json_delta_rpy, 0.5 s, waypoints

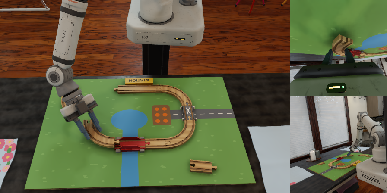R 661 -179 40, 50 50 -71, -72 70 -1, 37. Camera 1204 45 828, -68 -6 -74, -8 100 0

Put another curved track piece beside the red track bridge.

{"arm": {"position": {"x": 0.4, "y": 0.1, "z": -10.4}, "grip": 0.25}}
